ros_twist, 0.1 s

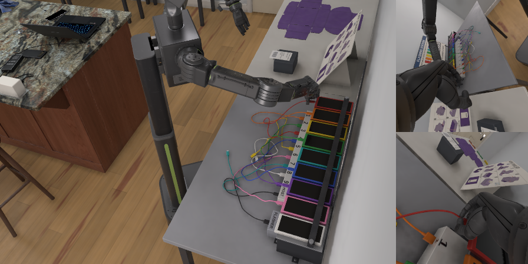R 604 -185 96, 5 -3 -100, 59 81 0, 0, tips 15 30 91, 16 44 92, 5 37 62, -8 34 55, -18 33 50. L 401 180 316, 34 -6 -94, 18 98 0, 15, tips 14 -20 91, 14 -59 92, 6 -37 62, -8 -34 56, -17 -33 50. Base. Camera -87 -1458 1370, 8 70 -71, 97 -22 -11

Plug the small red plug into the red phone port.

right_twist: {linear: {x: 0.008, y: -0.018, z: 0.012}, angular: {x: 0.00, y: 0.00, z: 0.00}}
right_gripper: {position: 0.000}
right_thumb: {thumb_x: 0.011, thumb_y: 0.048, thumb_z: -0.041}
right_index: {index_x: 0.020, index_y: -0.037, index_z: -0.042}
right_middle: {middle_x: 0.000, middle_y: 0.000, middle_z: 0.000}
right_ring: {ring_x: 0.000, ring_y: 0.000, ring_z: -0.011}
right_little: {little_x: 0.000, little_y: 0.000, little_z: 0.000}
left_twist: {linear: {x: 0.000, y: 0.000, z: 0.000}, angular: {x: 0.00, y: 0.00, z: 0.00}}
left_gripper: {position: 0.015}
left_thumb: {thumb_x: 0.000, thumb_y: 0.000, thumb_z: 0.000}
left_index: {index_x: 0.000, index_y: 0.000, index_z: 0.000}
left_middle: {middle_x: 0.000, middle_y: 0.000, middle_z: 0.000}
left_ring: {ring_x: 0.000, ring_y: 0.000, ring_z: 0.000}
left_little: {little_x: 0.000, little_y: 0.000, little_z: 0.000}
cmd_vel: {linear: {x: 0.000, y: 0.000}, angular: {z: 0.00}}
